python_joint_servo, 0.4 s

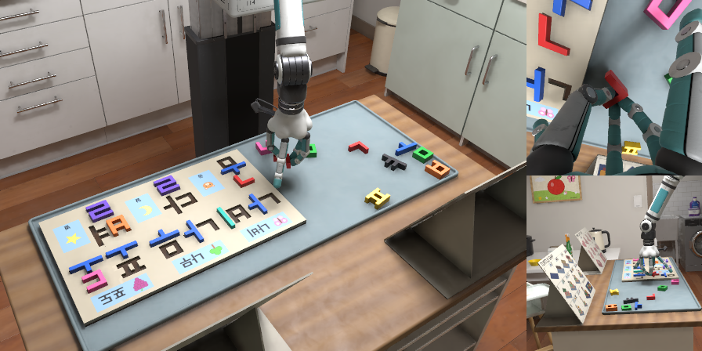R joints 16 49 100 1 31 -82, 575 -143 872, 0 0 -100, 41 91 0, 10, tips 0 -12 147, 107 -35 135, 8 11 147, -8 11 147, -109 -35 133. Torso joints 785. Base. Camera 1476 -678 1698, -68 35 -65, 45 89 1
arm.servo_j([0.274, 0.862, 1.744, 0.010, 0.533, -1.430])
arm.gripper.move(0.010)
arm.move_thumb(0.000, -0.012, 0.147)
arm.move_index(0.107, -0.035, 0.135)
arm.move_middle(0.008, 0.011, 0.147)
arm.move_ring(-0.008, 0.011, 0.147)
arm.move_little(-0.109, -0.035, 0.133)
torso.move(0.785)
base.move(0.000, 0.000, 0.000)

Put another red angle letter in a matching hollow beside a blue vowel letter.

arm.servo_j([0.347, 1.035, 1.424, 0.010, 0.675, -1.988])
arm.gripper.move(0.006)
arm.move_thumb(0.000, -0.009, 0.146)
arm.move_index(0.108, -0.035, 0.133)
arm.move_middle(0.009, 0.008, 0.146)
arm.move_ring(-0.009, 0.009, 0.146)
